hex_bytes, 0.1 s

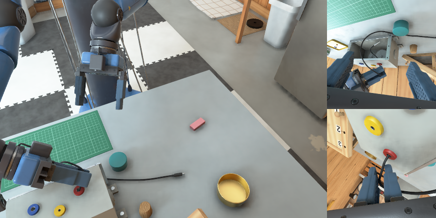R -172 480 241, 83 56 5, -47 63 62, 14. L -167 459 436, -10 69 -72, 99 0 -14, 94. Camera 616, -1 74 67, 100 1 0

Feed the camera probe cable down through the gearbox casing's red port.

7F57FF7FE7FD7F9789D93800800800800800800000
